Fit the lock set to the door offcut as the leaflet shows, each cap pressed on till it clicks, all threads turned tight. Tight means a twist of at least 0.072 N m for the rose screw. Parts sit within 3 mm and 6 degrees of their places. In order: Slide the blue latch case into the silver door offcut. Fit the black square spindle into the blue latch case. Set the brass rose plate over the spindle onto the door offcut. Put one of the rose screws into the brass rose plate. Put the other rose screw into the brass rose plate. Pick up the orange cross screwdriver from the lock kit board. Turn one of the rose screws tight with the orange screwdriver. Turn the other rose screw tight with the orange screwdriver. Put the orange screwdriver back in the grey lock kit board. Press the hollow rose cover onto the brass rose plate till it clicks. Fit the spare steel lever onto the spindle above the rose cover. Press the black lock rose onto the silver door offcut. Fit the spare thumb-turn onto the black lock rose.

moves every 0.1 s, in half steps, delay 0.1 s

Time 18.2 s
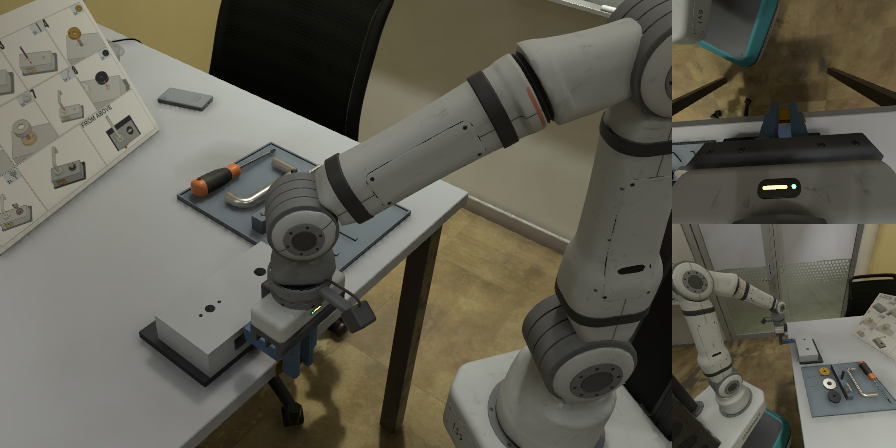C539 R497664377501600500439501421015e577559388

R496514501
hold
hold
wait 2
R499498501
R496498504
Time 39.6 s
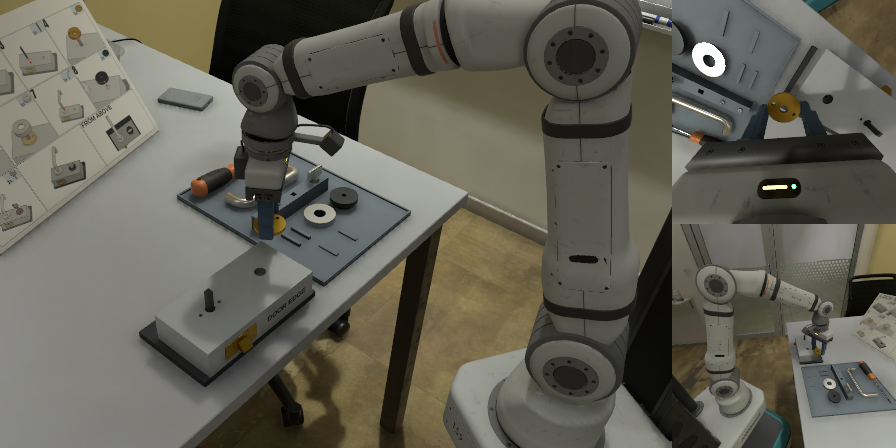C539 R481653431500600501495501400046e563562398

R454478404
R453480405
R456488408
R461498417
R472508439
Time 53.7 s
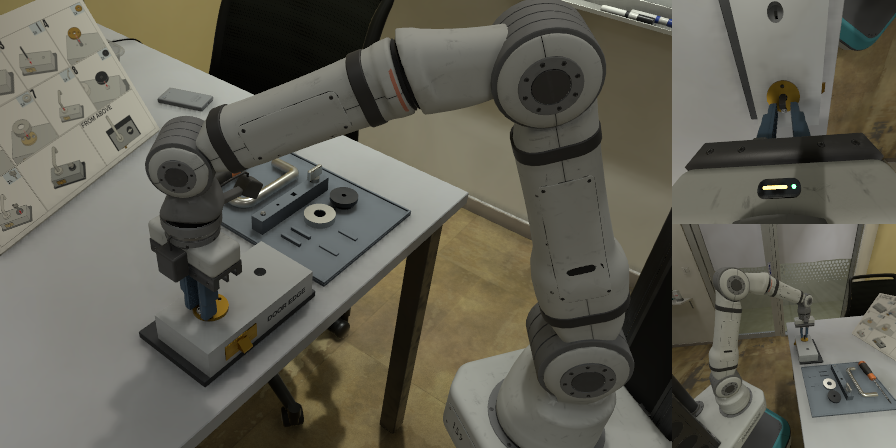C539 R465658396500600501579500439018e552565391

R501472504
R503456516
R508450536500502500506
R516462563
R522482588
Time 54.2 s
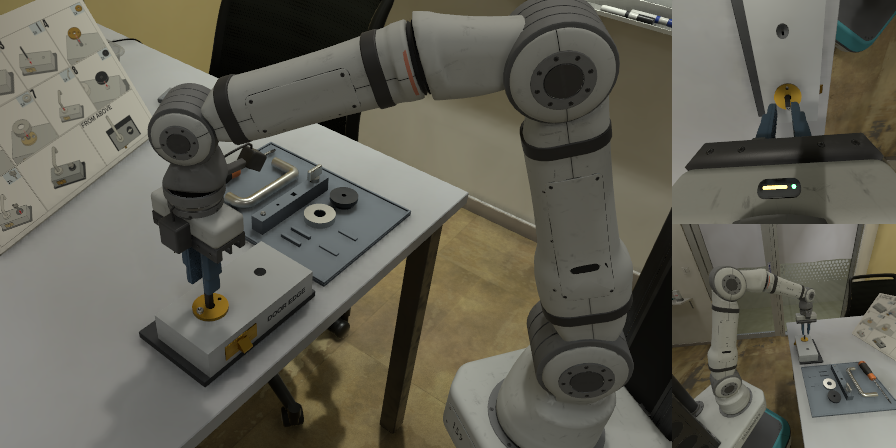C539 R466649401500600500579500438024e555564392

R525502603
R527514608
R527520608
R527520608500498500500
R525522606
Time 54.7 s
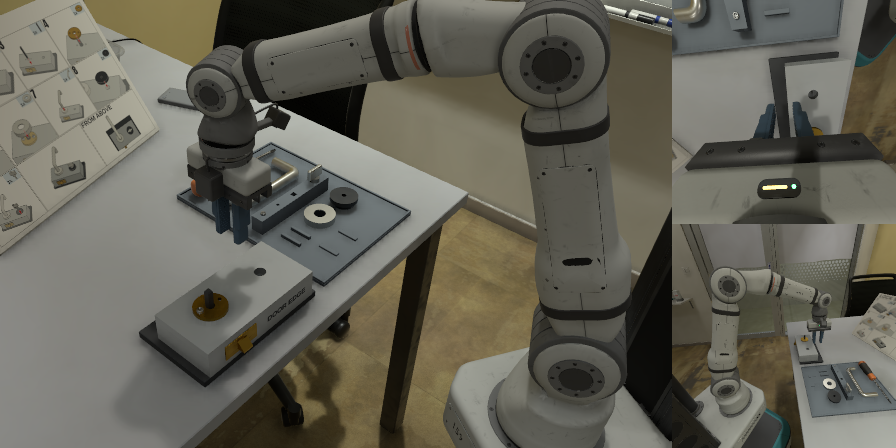C539 R472651428500600500579500438024e556564399

R525526606
R524530602
R523530595
R517528570
R512522543
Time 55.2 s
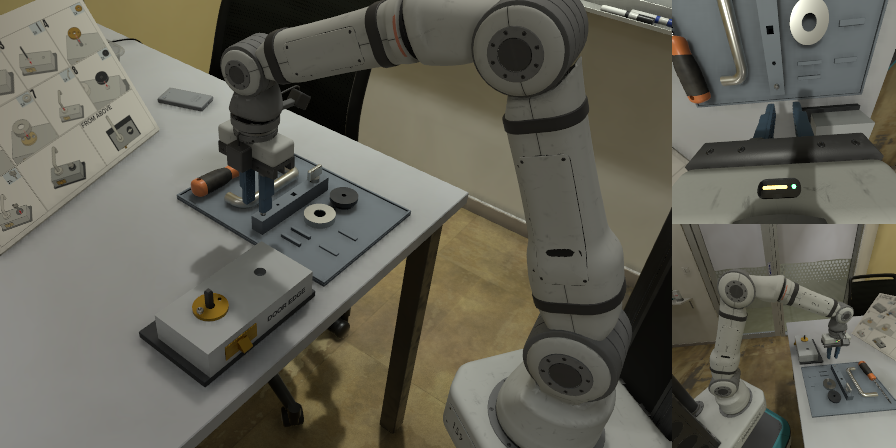C539 R478658454500600499579500439024e553567409

R503512519
hold
R500500500
hold
hold
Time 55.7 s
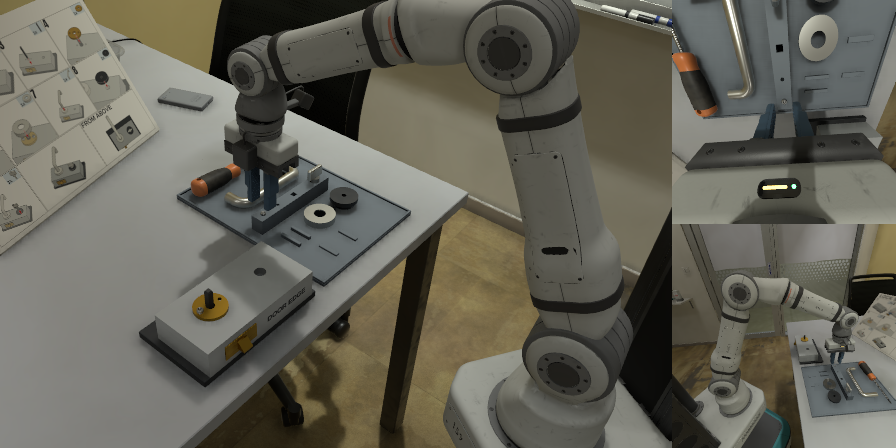C539 R479661458500600500579500439024e552568412

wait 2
R499508499500500500494
R499516499
R500522500
R501524499
R501518499
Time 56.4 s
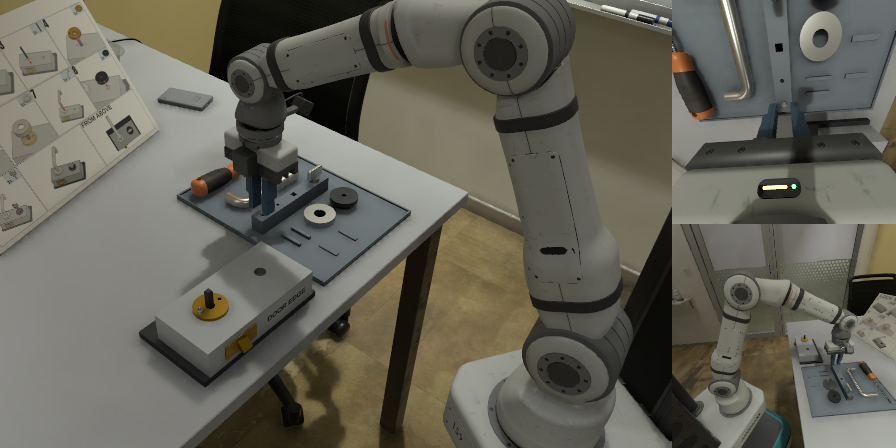C539 R478664458500600500579500439018e551568412

R500510500
hold
R500502500
R500500500500500500482
hold
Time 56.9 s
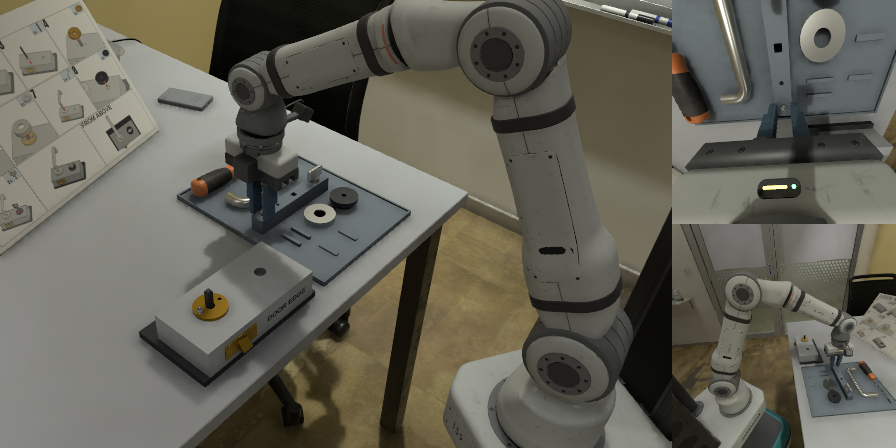C539 R479666458500600500579500439018e550569412

hold
hold
hold
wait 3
R500494500
R500486500
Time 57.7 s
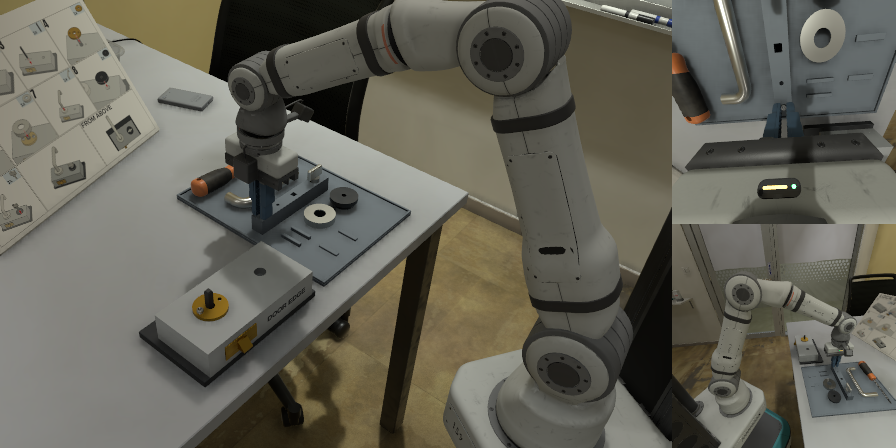C539 R479666458500600500579500439007e550569412

R500476500
R499470496
R497466479
R493464456
R487462423
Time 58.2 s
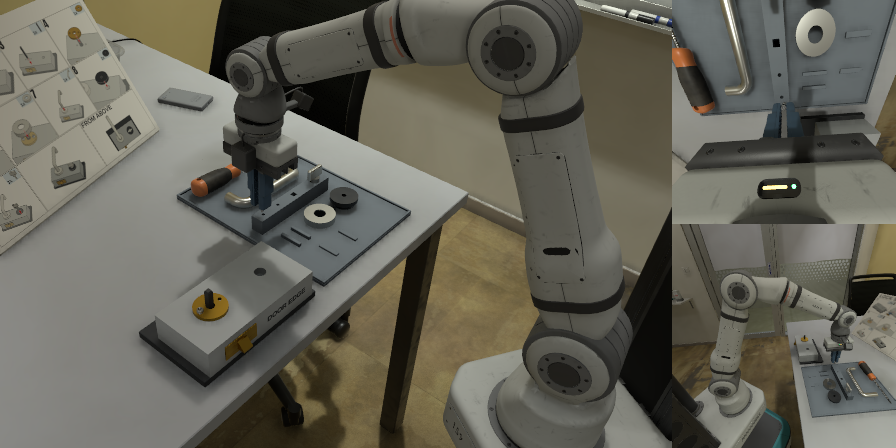C539 R478658453500600500579500439007e553567409

R482462396
R480466381
R479472377
R479480374
R479488374
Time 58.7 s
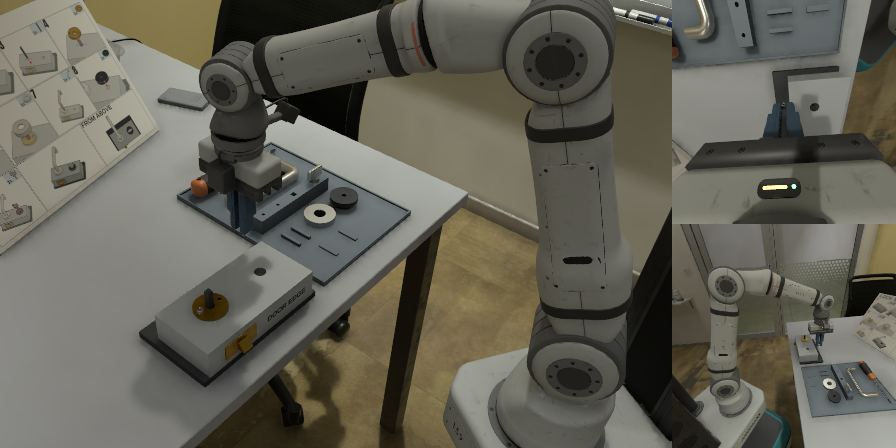C539 R473650424500600501579500439007e559563398

R478502385
R480514403
R484522434
R491524465
R495518488
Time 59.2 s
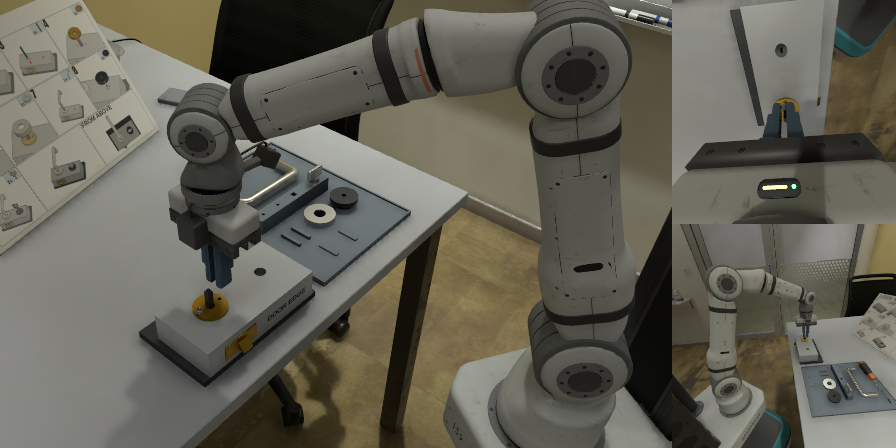C539 R470653403500600500579500439007e558563393

hold
R500500500
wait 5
R500500500
R499504499
R499508499
R500510500
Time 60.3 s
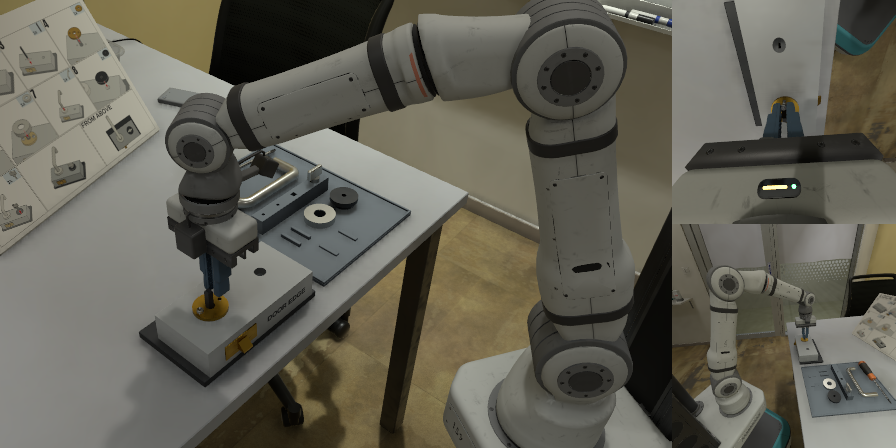C539 R469655402500600500579500439007e556564393

R501510501
R500510500
R501510499
R501510499
R500512500
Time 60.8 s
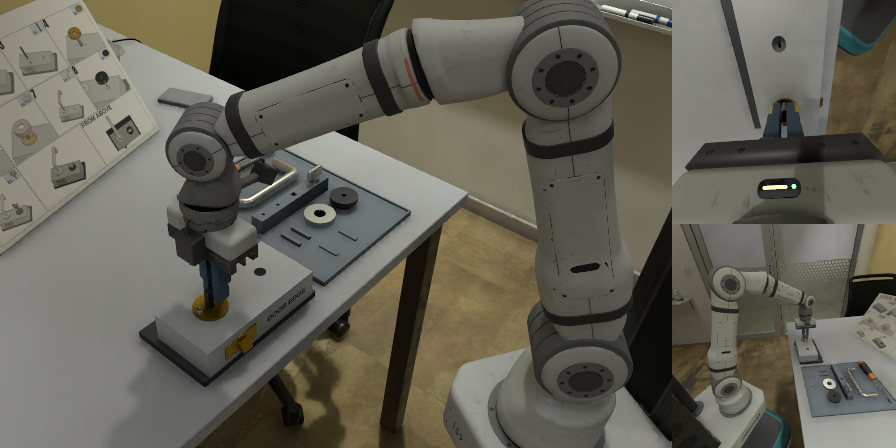C539 R469657402500600500579500439007e555564393

hold
R500500500
hold
hold
hold
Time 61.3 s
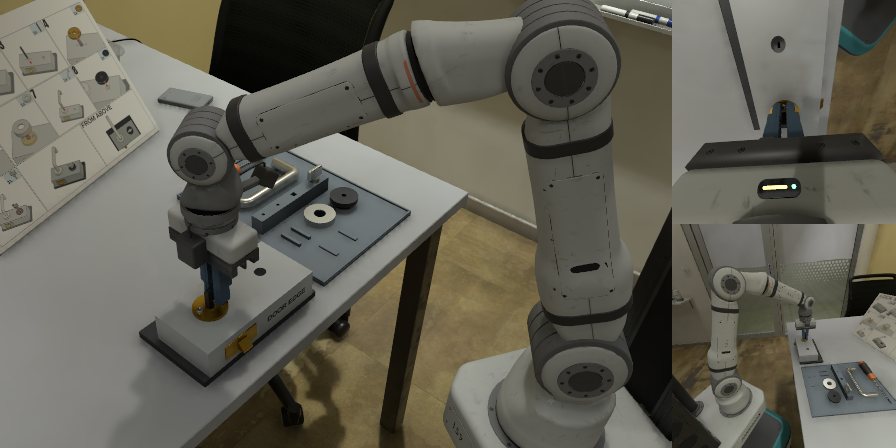C539 R469658402500600500579500439007e555564393

hold
hold
R500500500500500500511
hold
hold
hold
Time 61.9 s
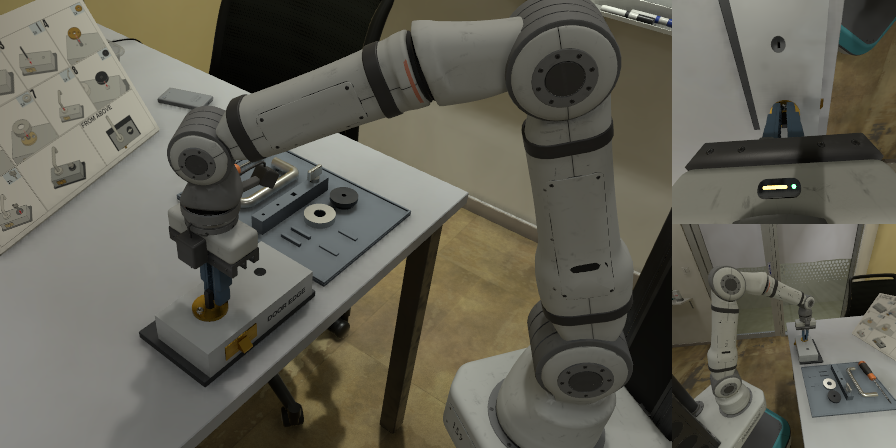C539 R469658402500600500579500439013e555564393

hold
R500492500
R500480500
R498466513503502497500
R495458534507502493528
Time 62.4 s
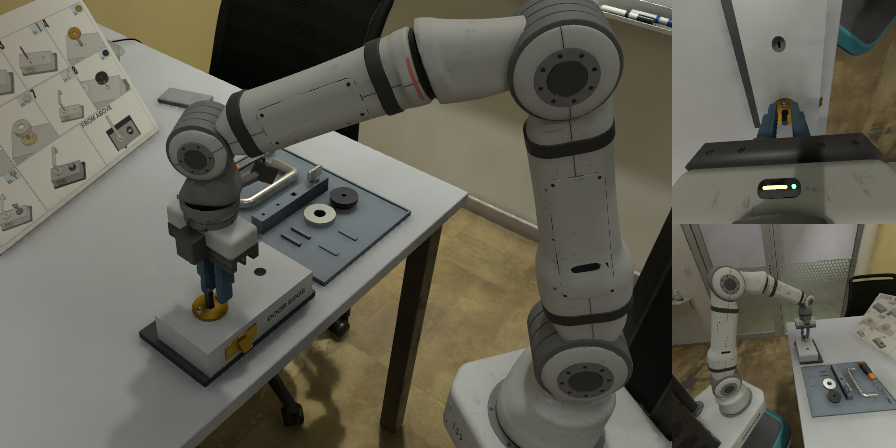C539 R469656402500600500579500439018e556564393

R489464566515500487500
R486478596522500483500
R482492615527500479500
R480498622530500476500
R480502625531500475500
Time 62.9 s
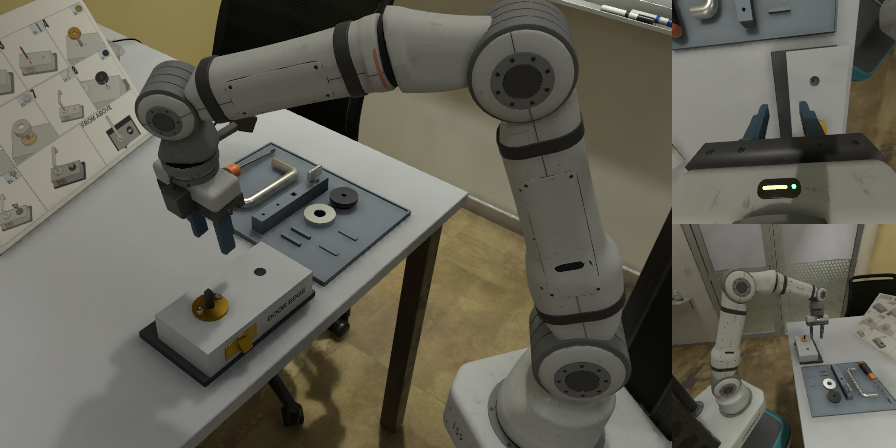C539 R466649423513598517579500438046e548567396

R480506625530500476500
R480508622530498476500
R480512622530498476500
R479516621531500478500
R479522621531500478500
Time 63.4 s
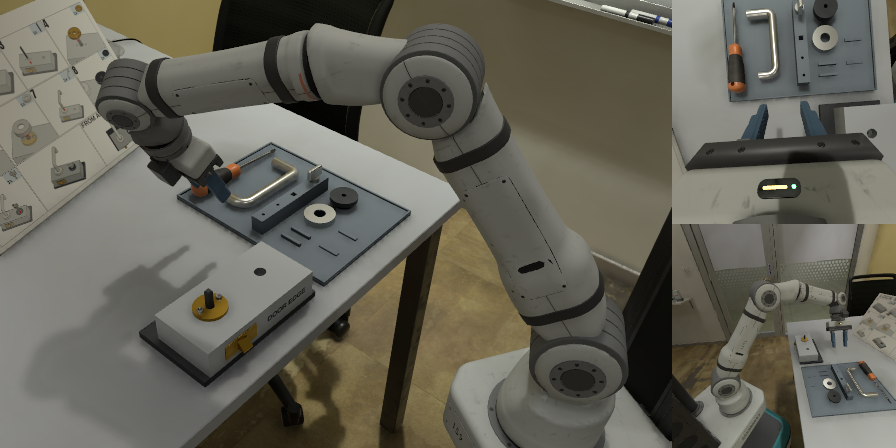C539 R459652458534583543579500438046e526581407

R479524618530498476500
R481528614528498477500
R485526591524500481500
R488524562516500488500
R494514532509498495500
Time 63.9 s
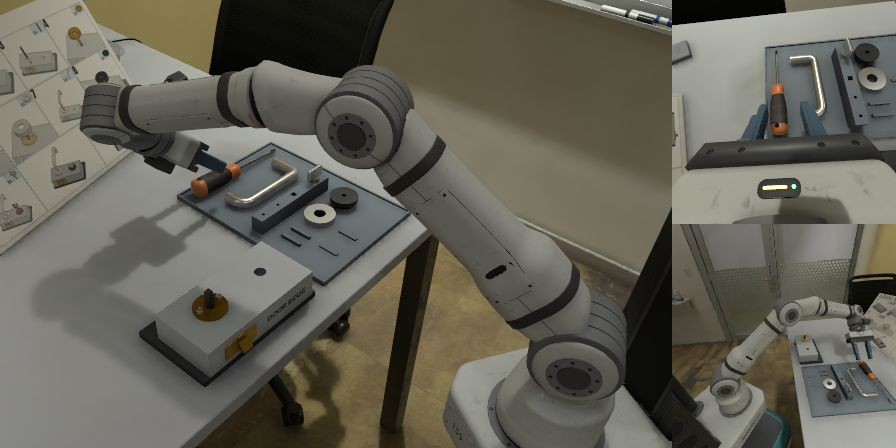C539 R454658482547566559579499438046e512598417

R498506513504498499500
hold
hold
hold
hold
hold
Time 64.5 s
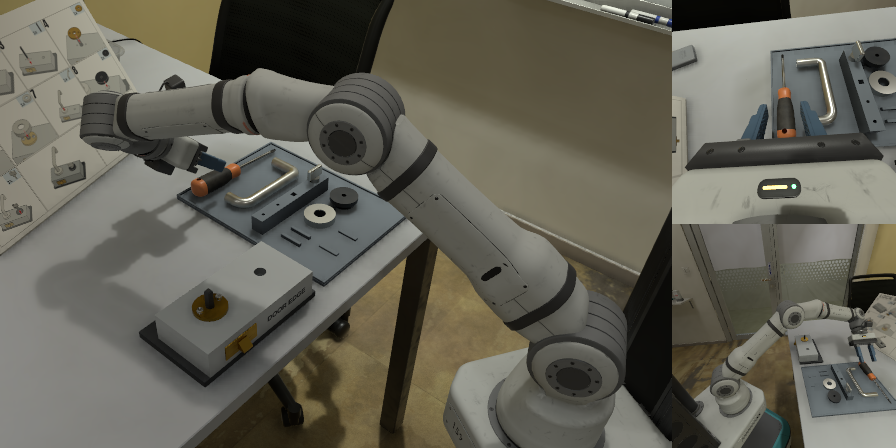C539 R454659484547564561579500439046e512599417

R500510500500500500497
R501520501
R501532501
R501538501
R500540500
R500534500
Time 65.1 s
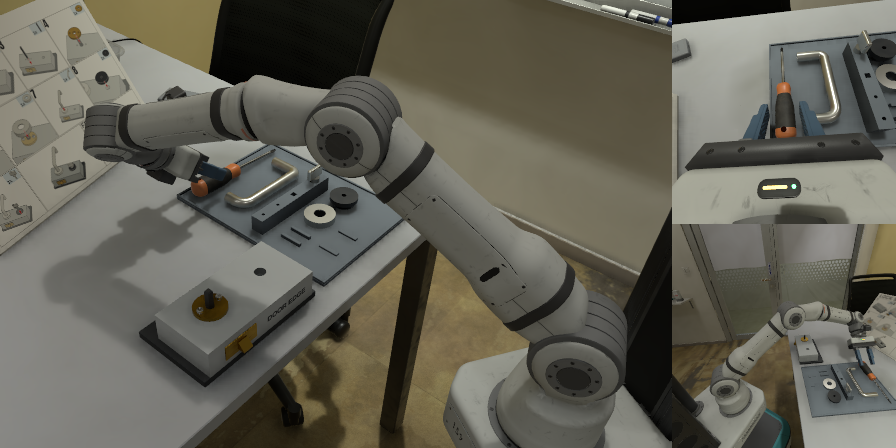C539 R454666484547564561579500439043e510601418

R500522500
R500512500
hold
hold
R500500500500500500460
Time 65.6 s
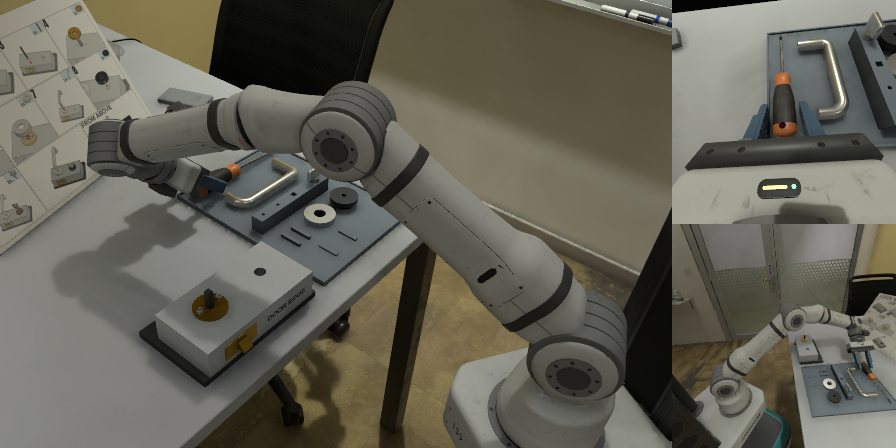C539 R454670484547564561579500439043e510602418

R500500500500500500460
R500500500500500500460
hold
R500500500500500500466
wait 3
R500488500
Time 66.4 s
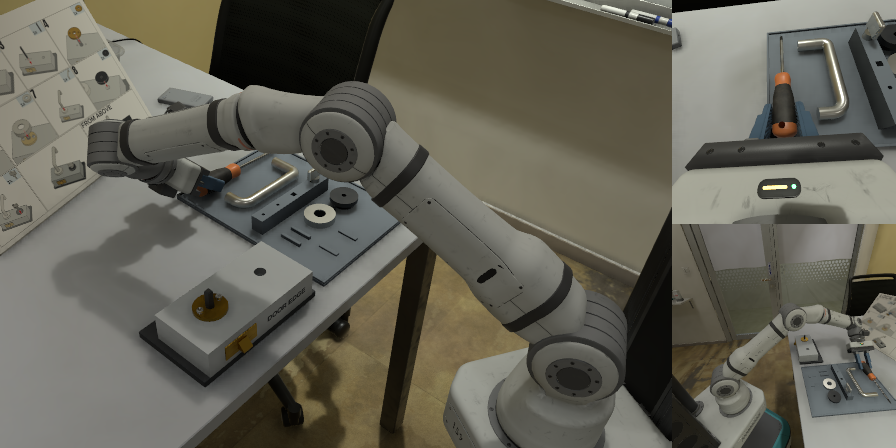C539 R454670484547564561579500439032e509602418

R500472497500502503500
R498450486501508510500
R492436470500516521500
R484426450501530537500
R480428432500542551500
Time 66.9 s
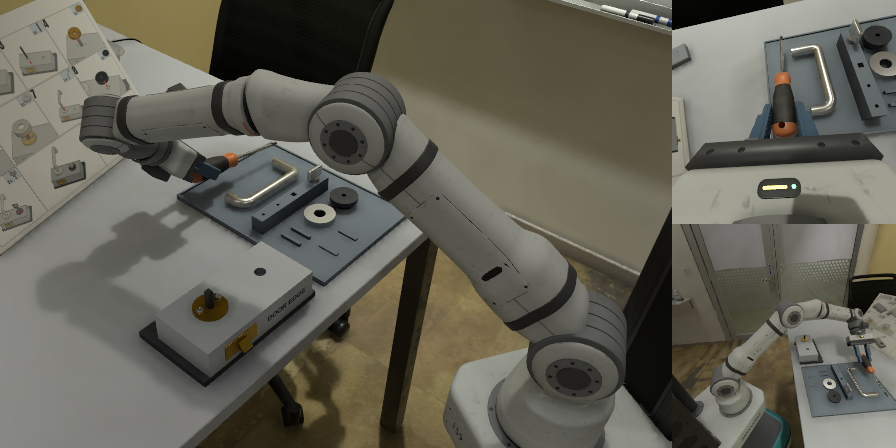C539 R453658478543571555570511430032e513596416

R476430422498550555500
R476434419497554554500
R475436418494558551500
R475436418492560548500
R473442419489562545500
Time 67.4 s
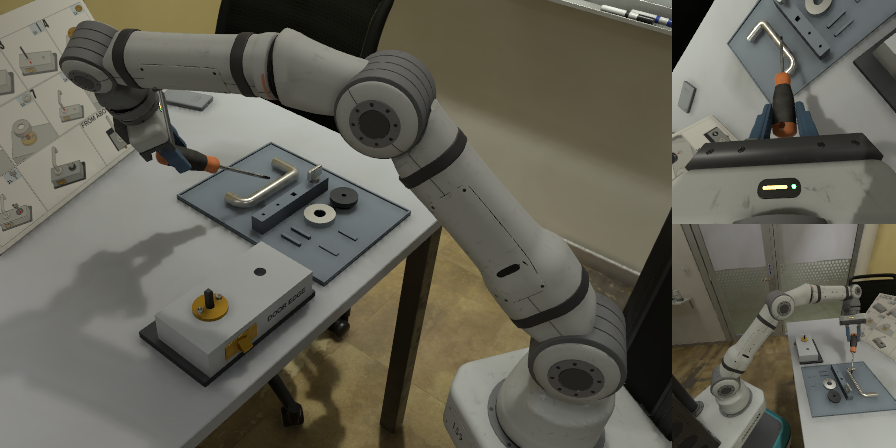C539 R447642459529589536525530408032e519589411

R475452418486562542500
R475466418484564539500
R476478419481566536500
R476488422479564530500
R483492427477558526500
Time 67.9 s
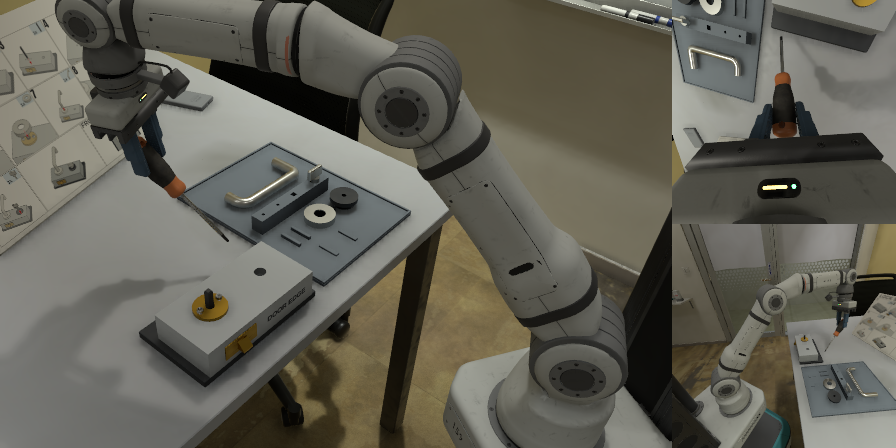C539 R441633438509599512462515409032e525582407

R492500446483540517500
R501506465490522509500
hold
R502502496499504501500
R500500500500502500500
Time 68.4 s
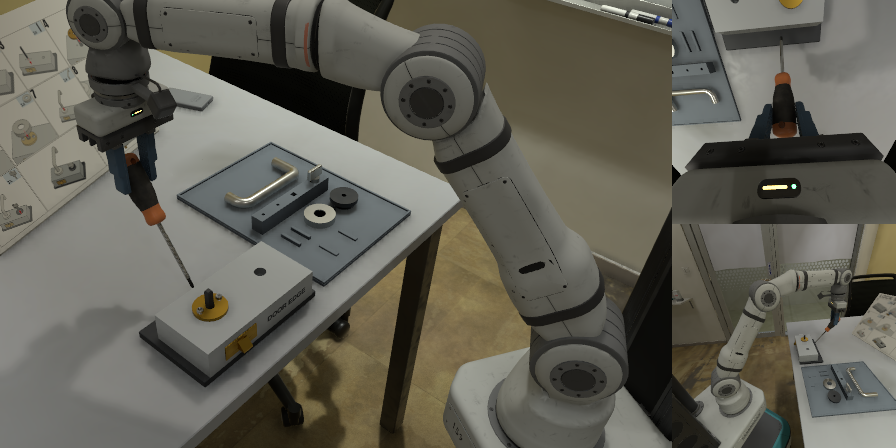C539 R440633428500600500439500421032e530578405

hold
R500500500
hold
hold
R507498496500498500507
R515496489
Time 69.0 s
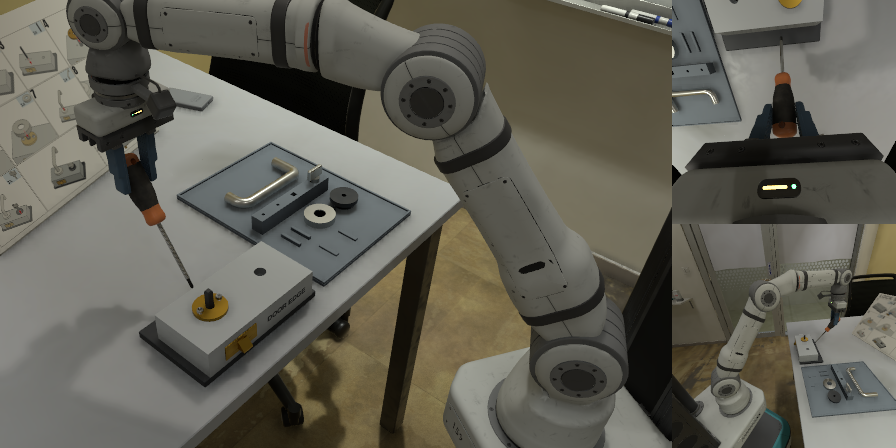C539 R440633428500600500439500421032e530578405

R524490481
R530484476
R534478475
R537476472499500499507
R536480471
